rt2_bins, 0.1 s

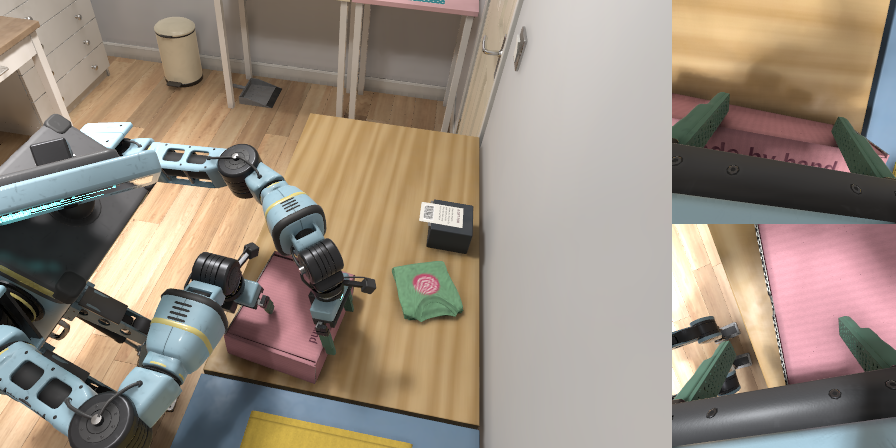R 470 16 867, 6 38 -92, 99 -13 1, 109. L 688 7 848, 23 -5 -97, -15 -99 1, 109. Base. Camera 769 -618 1813, -11 69 -71, 98 20 4

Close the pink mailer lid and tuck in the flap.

0 128 128 131 128 128 128 1 130 129 131 128 128 128 87 128 128 128
